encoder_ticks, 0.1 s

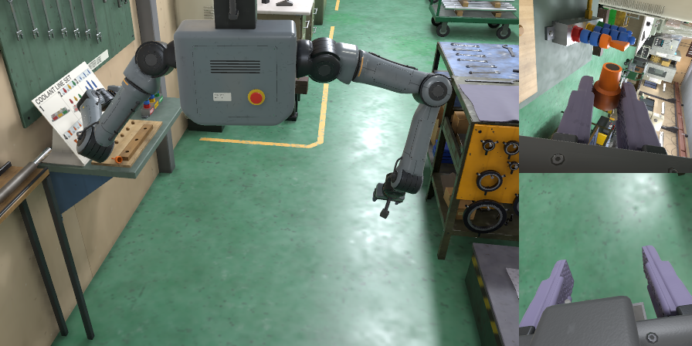R joints 11 79 -119 98 63 -16 86, 144 -517 736, 67 -6 -74, -15 -99 -5, 70. L joints -18 36 30 101 -37 -6 -51, 519 515 970, 93 -14 -33, 33 -6 94, 26. Torso joints 456. Base. Camera -1357 -120 1791, 84 4 -53, 4 -100 -1
2173,2952,690,3162,2763,1866,3023,70,1847,2459,2386,3195,1623,1984,1469,26,456,0,0,2048

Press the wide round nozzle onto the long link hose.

2173,2952,690,3160,2763,1866,3024,70,1949,2500,2265,3122,1709,1992,1231,0,456,0,0,2048
